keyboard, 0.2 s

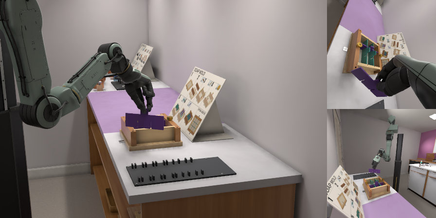R -77 373 1536, 35 92 -16, 40 1 92, 0, tips 19 46 148, 31 63 150, 7 65 149, -14 52 68. Base. Camera 559, 0 24 97, 100 1 0

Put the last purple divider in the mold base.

> d5 r5 w54 q13
